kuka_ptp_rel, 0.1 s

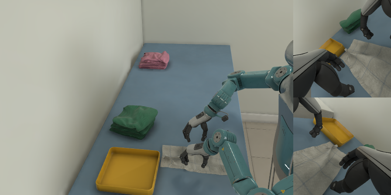R joints 53 56 -57 131 34 -77 67, 473 -196 68, 3 12 -99, 100 3 4, 51, tips 15 14 125, 21 80 125, 4 80 126. L joints 71 18 -75 106 34 -77 63, 498 -36 67, -1 -12 -99, -93 37 -4, 55, tips 15 -12 124, 21 -82 125, 4 -82 125. Torso joints 250. Base. Camera 659 904 966, 3 -86 -52, -100 -1 -4

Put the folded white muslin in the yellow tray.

R: PTP_REL {A1 -0.17, A2 -0.35, A3 -0.15, A4 -0.29, A5 -0.49, A6 -0.07, A7 0.24}
R: GRIP(59.0)
R: SET_thumb({thumb_x 0.0, thumb_y -2.4, thumb_z 0.0})
R: SET_index({index_x 0.0, index_y 2.4, index_z 0.0})
R: SET_middle({middle_x 0.0, middle_y 2.5, middle_z 0.0})
L: PTP_REL {A1 -0.17, A2 -0.32, A3 -0.15, A4 -0.43, A5 -0.29, A6 0.21, A7 0.02}
L: GRIP(64.5)
L: SET_thumb({thumb_x 0.0, thumb_y 3.4, thumb_z 0.0})
L: SET_index({index_x 0.0, index_y -3.4, index_z 0.0})
L: SET_middle({middle_x 0.0, middle_y -3.5, middle_z 0.0})
